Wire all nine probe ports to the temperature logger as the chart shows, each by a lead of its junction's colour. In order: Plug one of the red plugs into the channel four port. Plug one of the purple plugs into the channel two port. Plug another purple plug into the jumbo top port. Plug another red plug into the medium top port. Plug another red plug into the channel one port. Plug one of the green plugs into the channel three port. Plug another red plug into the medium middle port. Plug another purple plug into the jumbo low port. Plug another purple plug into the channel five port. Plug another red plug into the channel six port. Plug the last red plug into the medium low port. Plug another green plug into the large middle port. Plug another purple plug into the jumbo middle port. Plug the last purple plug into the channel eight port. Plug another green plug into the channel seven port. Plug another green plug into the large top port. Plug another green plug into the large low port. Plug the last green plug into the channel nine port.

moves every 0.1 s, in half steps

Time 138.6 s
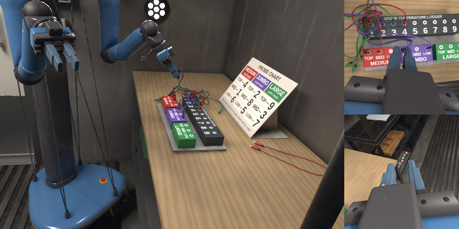C526 R447550401557537427421500438027e379587487 L519593535559581497495501400010e435587583

hold
hold
hold
L510518473
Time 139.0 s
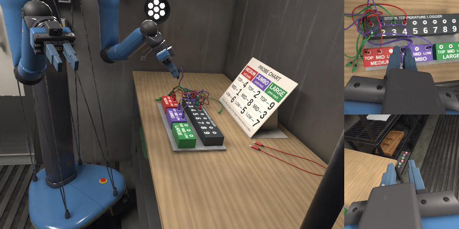C526 R447550401557536427421500438027e379587487 L519593535559581497494501400010e435587583

L522534449
L536540438
L548538438
L563532453
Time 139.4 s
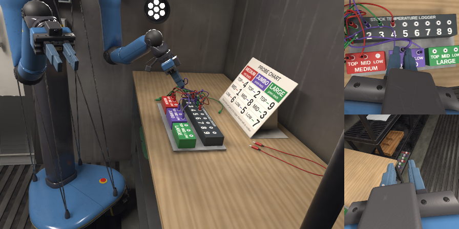C526 R446550401557536427421500438027e379587487 L527602523559581498495501400010e441587576

L575524474
L578520495
L575522506
L564530512
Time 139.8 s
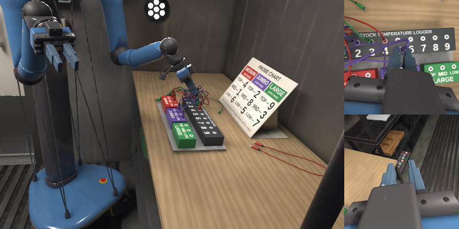C526 R447550401557536427421500438027e379587487 L543607520559581497495501400010e451585570

L548538512
L530540508
L516538505
L506530503
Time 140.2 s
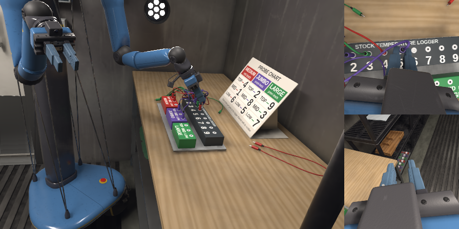C526 R447550401557536427421500438027e379587487 L551616521559581497494501400010e453584569

L501522502
hold
L500502500
hold
